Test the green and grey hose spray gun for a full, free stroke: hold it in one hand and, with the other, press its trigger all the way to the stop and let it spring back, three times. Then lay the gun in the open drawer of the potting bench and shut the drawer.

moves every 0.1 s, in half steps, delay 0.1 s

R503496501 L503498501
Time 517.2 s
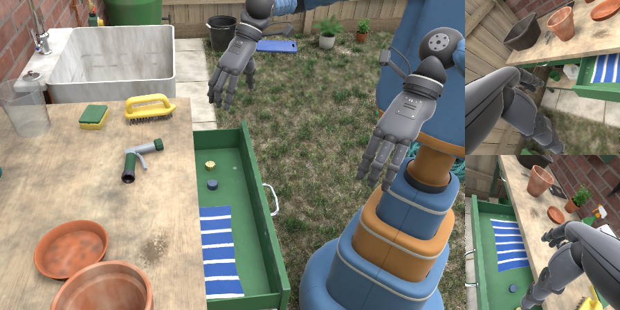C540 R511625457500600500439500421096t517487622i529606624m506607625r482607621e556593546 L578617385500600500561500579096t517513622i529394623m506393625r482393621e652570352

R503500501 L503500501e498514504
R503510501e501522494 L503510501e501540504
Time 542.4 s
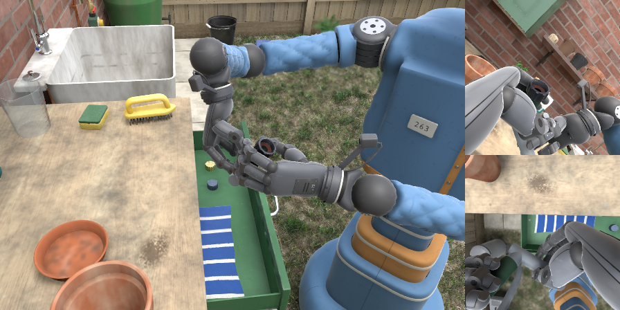C540 R513626391569549446447585509017t516528623i525561625m506562624r486543557e519614482 L517606381438500579578514561025t517481623i525439623m506439622r485425621e641628358

Lt500506501i502481502m500485502r499486500
Lt500513500i503473501m500476501r498480500
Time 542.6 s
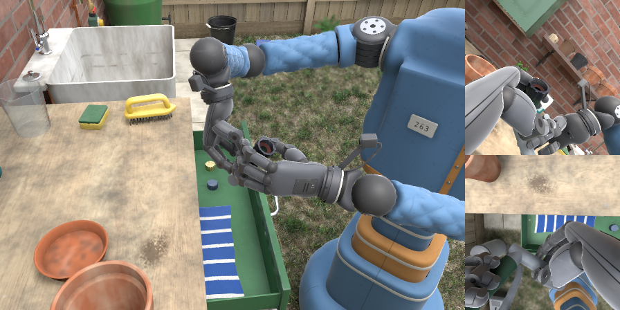C540 R513626391569549446447585510017t516528623i525561625m506561624r486543557e519614482 L517606381438500579578514561034t517484623i525433623m506434623r485421621e641628358

Lt501518500i503470499m500479501r499484500
Lt501521499m500482500r499488500
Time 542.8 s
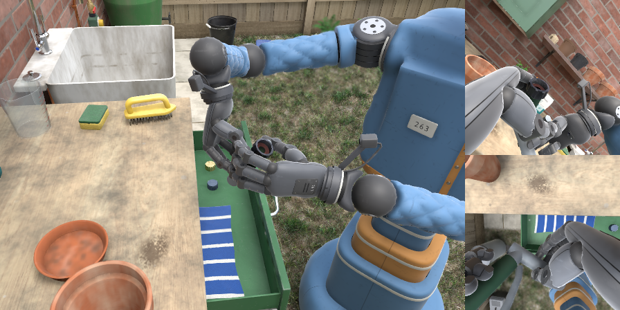C540 R513626391569549446447585510017t517528623i525561625m506561624r486543557e519614482 L517606381438500578578514562056t517490623i527416624m506420624r483408621e641628358

Lt500510500i501493500
Lt499500500i500503501m500495500r500499500
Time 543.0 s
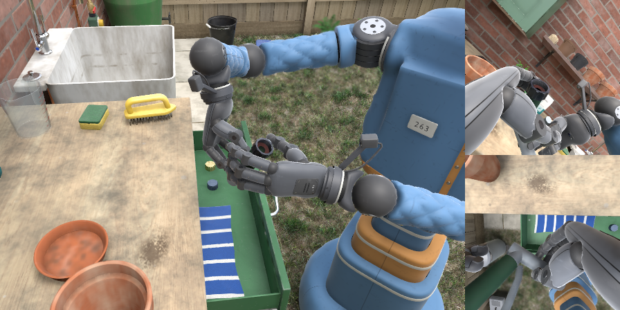C540 R513626391569549446448585510017t517528623i525561625m506561624r486543557e519614482 L517606381438500578578514561082t517504623i528401623m506409624r483401621e641628357

Li499506501r500502500
Lr500504500
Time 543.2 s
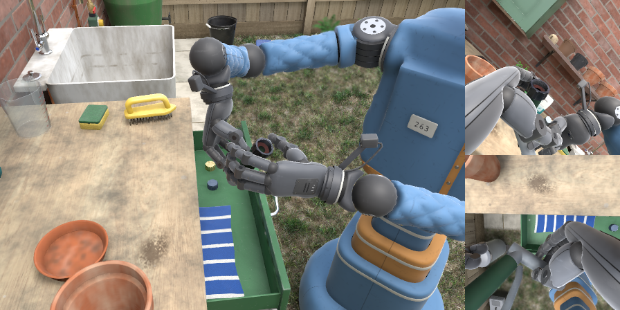C540 R513626391569549446448585510017t517528623i525561625m506561624r486543557e519614482 L517606381438500578578514561082t517503623i528404624m506406624r483401621e641628357

Lr500504500
Lr500504500
hold
Lr500501500
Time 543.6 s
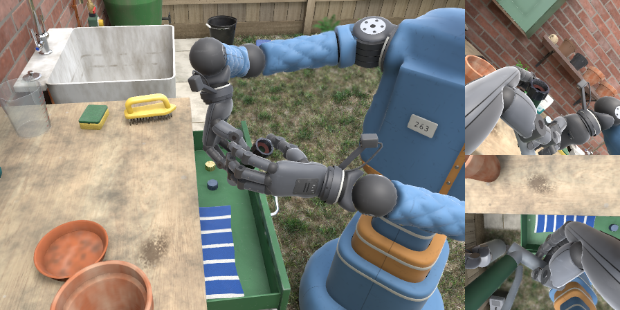C540 R513626391569549446448585510017t517528623i525561625m506561624r486543557e519614482 L517606381438500578578514561078t516501623i528406624m506406624r483406621e641628357

L513496491
L530496470e521500478
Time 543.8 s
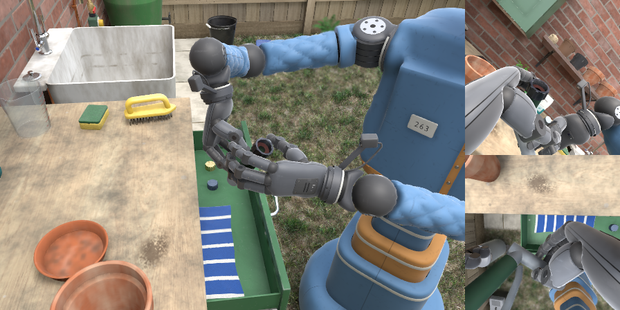C540 R513626391569549446448585510017t517528623i525561625m506561624r486543557e519614482 L517606381438500578578514561078t516501623i528406624m506406624r483406621e641628357

L547496448e538504464
L561492429
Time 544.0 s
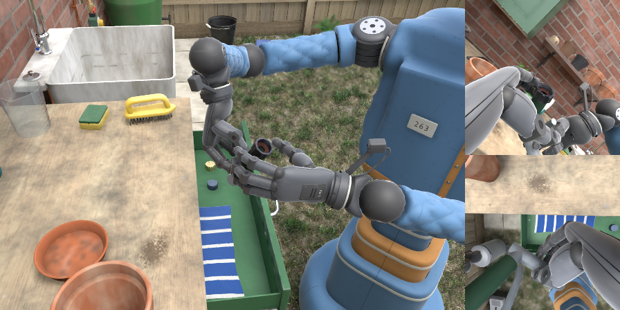C540 R513626391569549446448585510017t517528623i525561625m506561624r486543557e519614482 L522606374438500578577514562078t516501623i528406624m506406624r483406621e646628352

R503502508502500503500 L563490418
R499512523508500512500 L560486415
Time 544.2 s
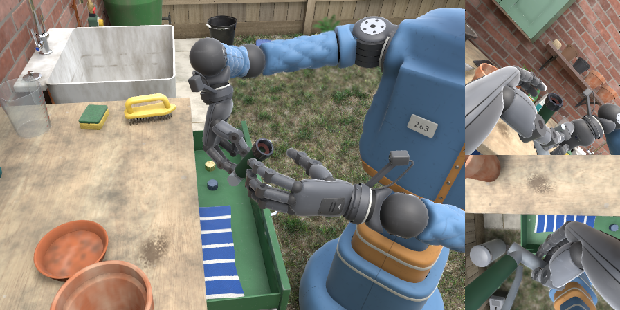C540 R513626391569549446447585510017t517528623i525561625m506561624r486543557e519614482 L527606367438500578577514562078t516501623i528406624m506406624r483406621e649629350

R493524536515502519500 L555482414
R492532544520504525500e499490527 L552480413
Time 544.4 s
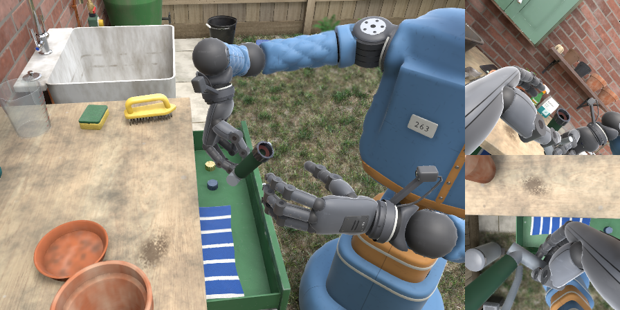C540 R512629395566555449443581514017t517528623i525561625m506561624r486543557e519614484 L533604358438500578578514562078t516501623i528406624m506406624r483406621e654631347

R492538552522504529500 L547482419
R491540554522504529500 L538484435
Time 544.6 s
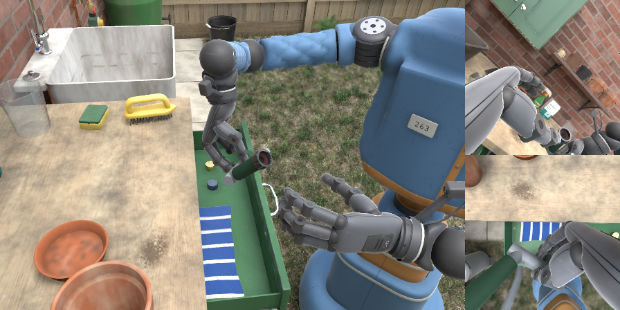C540 R510634400559566452435573521017t517528623i525561625m506561624r486543557e519613487 L538603348438500578578514562078t516501623i528406624m506406624r483406621e657631345

R490542553524504527500 L525488459
R491540550524504527500 L513492484
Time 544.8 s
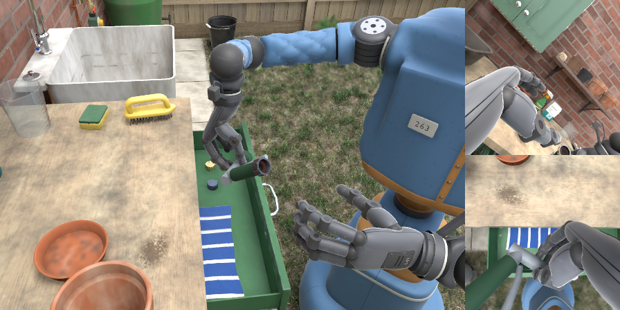C540 R509639406550575458428564528017t517528623i525561625m506561624r486543557e519612492 L541601341438500578578514561078t516501623i528406624m506406624r483406621e659631344

R492540552522504529500 L506496498
R492540552522504529500
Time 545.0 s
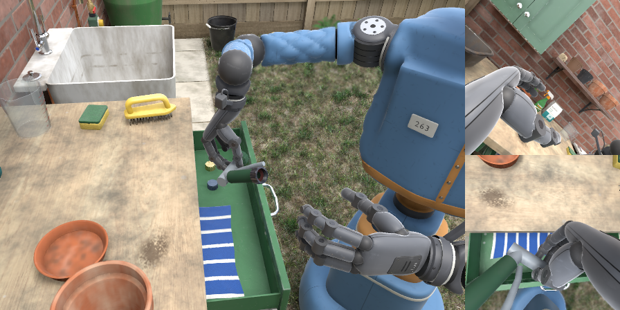C540 R506646413538586466421550536017t517528623i525561625m506561624r486543557e519612496 L542601340438500578578514561078t516501623i528406624m506406624r483406621e660630343

R492540552524504527500
R492542552525504529500 L503496501
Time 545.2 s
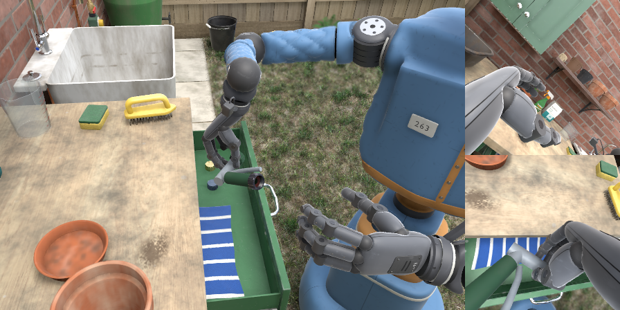C540 R505649418531591471418541540017t517528623i525561625m506561624r486543557e520612498 L542601340438500578578514561078t516501623i528406624m506406624r483406621e660630343

R491544550523504530500
R491546550522504529500
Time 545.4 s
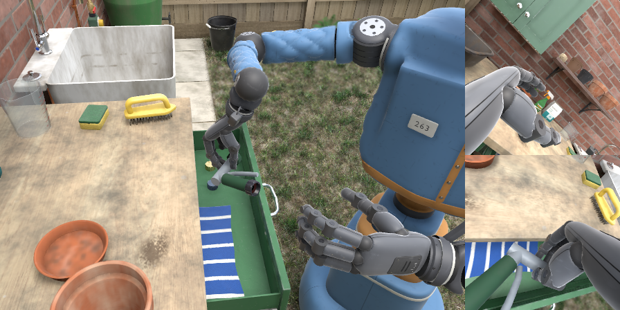C540 R503656425517597482414523545017t517528623i525561625m506561624r486543557e520614501 L542601340438500578578514561078t516501623i528406624m506406624r483406621e660630343

R494556548523504526500
R495574542519502524500
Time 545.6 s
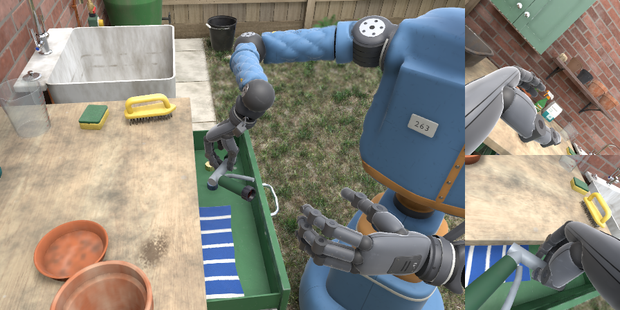C540 R502663431507599490413511548017t517528623i525561625m506561624r486543557e521615502 L542601340438500578578514561078t516501623i528406624m506406624r483406621e660630343

R495590532514502517500
R498600518508502509500e504530492
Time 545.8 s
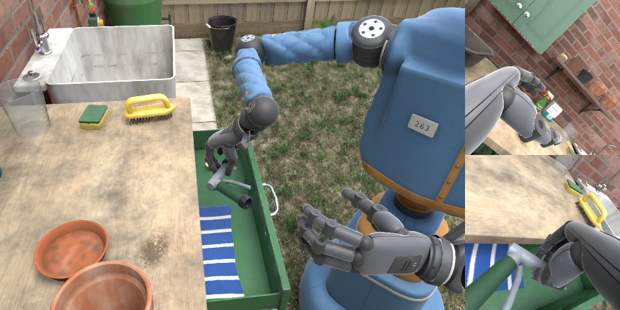C540 R501670434501600495413503549017t517528623i525561625m506561624r486543557e521617503 L542601340438500578578514561078t516501623i528406624m506406624r483406621e660630343

R502602506
R503602501499500503500
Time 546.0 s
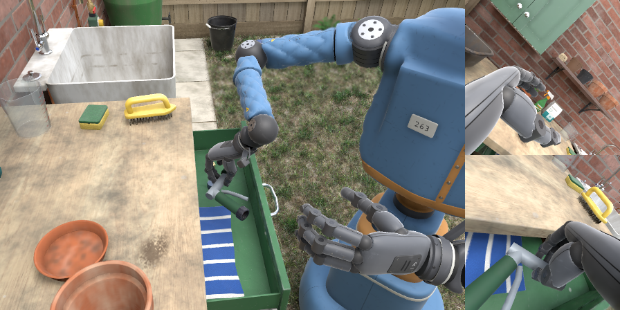C540 R500685436499600498413500549017t517528623i525561625m506561624r486543557e522622502 L542601340438500578578514561078t516501623i528406624m506406624r483406621e660630343

R503592501
R503574501
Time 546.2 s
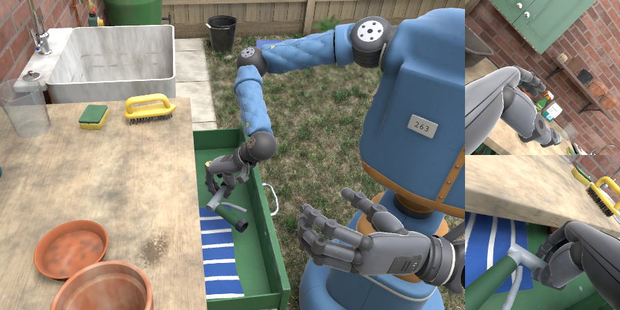C540 R500694436498600498413499549017t516528623i525561625m506561624r486543557e523624501 L542601340438500578578514561078t516501623i528406624m506406624r483406621e660630343

R503556501
R503538501
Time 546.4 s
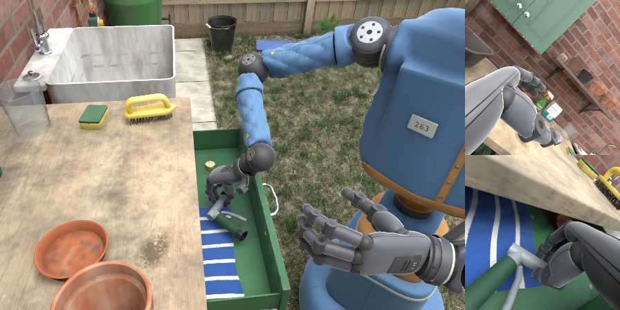C540 R500702436498600498413499549017t516528623i525561625m506561624r486543557e524628499 L542601340438500578578514561078t516501623i528406624m506406624r483406621e660630343

R503522501
R503508501
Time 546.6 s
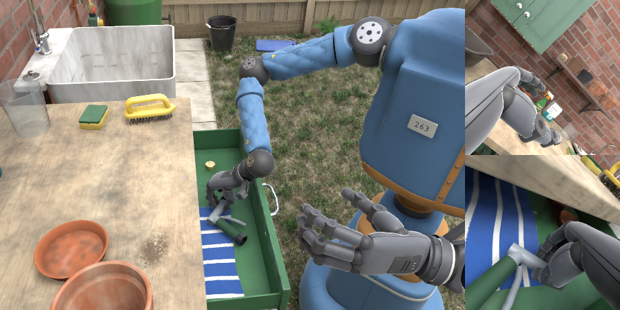C540 R500707436498600497413499549017t516528623i525561625m506561624r486543557e525631498 L542601340438500578578514561078t516501623i528406624m506406624r483406621e660630343

hold
hold
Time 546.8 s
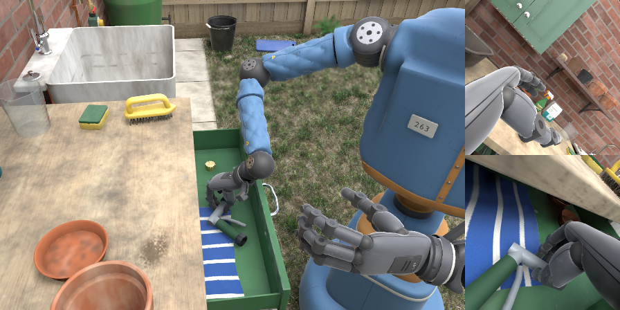C540 R500707436498600497413499549017t516528623i525561625m506561624r486543557e525631498 L542601340438500578578514561078t516501623i528406624m506406624r483406621e660630343

hold
hold
L503498501
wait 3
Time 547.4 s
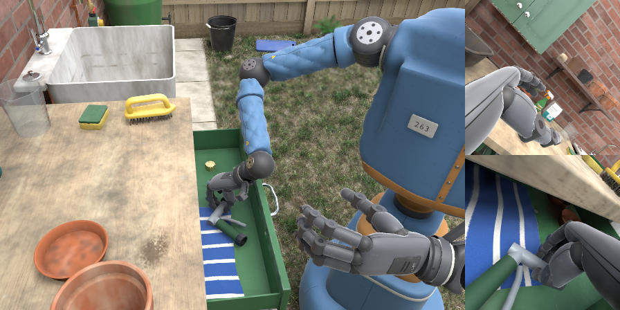C540 R500707436498600497413499549017t516528623i525561625m506561624r486543557e525631498 L542601340438500578578514561078t516501623i528406624m506406624r483406621e660630343

Rt503523493i499488496m500491497
Rt500502500i500499500m500499500
Rt500499500i500501500m500501500
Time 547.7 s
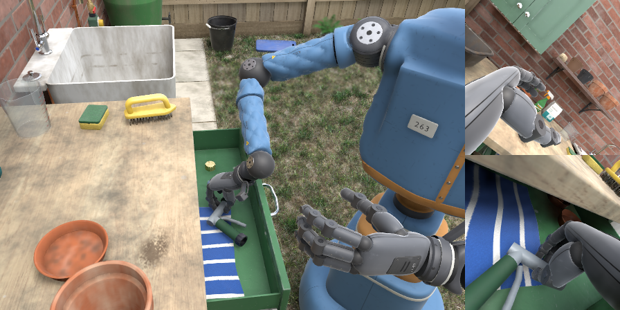C540 R500707436498600497413499549018t516527624i525561625m506562624r486543557e525631498 L542601340438500578578514561078t516501623i528406624m506406624r483406621e660630343

Rt500499500i500502500m500501500
Rt500499499i500502499m500502499
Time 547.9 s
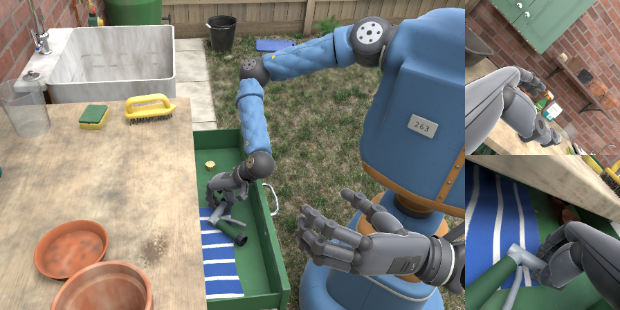C540 R500707436498600497413499549021t516525624i525563625m506563624r486543557e525631498 L542601340438500578578514561078t516501623i528406624m506406624r483406621e660630343

Rt500498500i500502500m500502500
Rt500494500i501508500m500509500r500499503
Rt501490500i501513500m500513500r500498506
